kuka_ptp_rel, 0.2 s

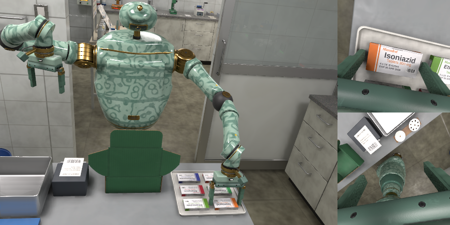R joints 135 65 -101 108 -119 137 -162, 398 -339 372, 0 0 -100, -42 -91 0, 110. L joints 76 31 -81 45 98 -74 34, 650 338 21, 23 -2 -97, -2 -100 1, 105. Torso joints 351. Base. Camera 1438 -88 822, -87 18 -46, 15 98 10

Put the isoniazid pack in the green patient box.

L: PTP_REL {A1 0.06, A2 -0.06, A3 0.04, A4 -0.17, A5 0.09, A6 -0.08, A7 -0.14}
L: GRIP(89.0)
